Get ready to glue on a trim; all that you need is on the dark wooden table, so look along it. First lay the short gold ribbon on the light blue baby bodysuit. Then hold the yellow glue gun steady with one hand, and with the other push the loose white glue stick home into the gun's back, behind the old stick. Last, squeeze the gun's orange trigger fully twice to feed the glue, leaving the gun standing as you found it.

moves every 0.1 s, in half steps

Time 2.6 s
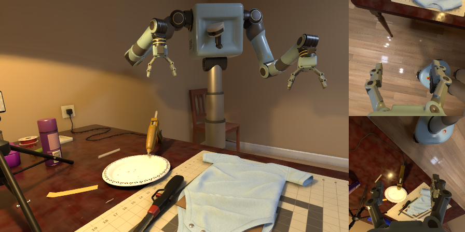C510 R480493487501600500599500513104e436459549 L640514463479590463412499548104e646489559

hold
R494496491494490501500
R486490474484476504500
R475482452475456508500
R465476434466438512490
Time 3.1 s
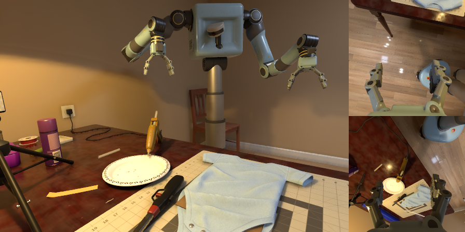C510 R477490480498599487594506535104e432453549 L640514463479590463412499548104e646489559

R459470421461428517500
R458466415460424523483
R462466414461426527500
R467468417463430529500
R472468420466434530493e484374475
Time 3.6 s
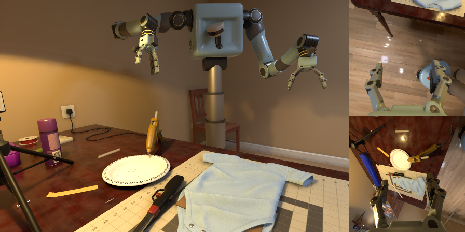C510 R467483459496588453550542576085e420422548 L640514463479590463412499548104e646489559

R474466420469436534500e497380468
R475466417469436536492
R477464417470436538500
R477464417470438540493
R477462419470440540500
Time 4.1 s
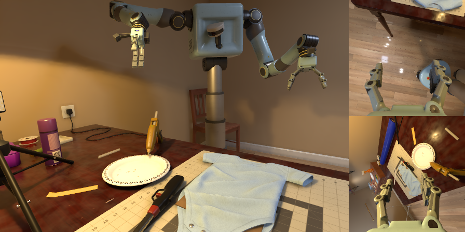C510 R460474439503573431488569572067e421397539 L640514463479590463412500548104e645489559

R480462422472440539494
R480462431476444538500
R482464438480448537495
R483464444484452537500
R482464449486452536496
